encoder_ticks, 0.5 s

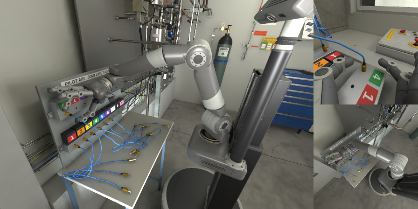R joints -49 24 -37 95 -74 -76 89, 613 429 1037, 15 88 -46, -4 47 88, 62, tips 0 -43 173, 30 119 161, 0 43 177, -30 119 161. Torso joints 561. Camera 97 750 1353, 36 -82 -45, -90 -43 6
1494,2319,1629,3130,1211,1187,3065,62,0,-43,173,30,119,161,0,43,177,-30,119,161,561

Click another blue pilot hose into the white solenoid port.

1316,2171,1527,3146,821,1316,3279,69,0,-47,174,30,125,157,0,45,177,-30,125,157,561
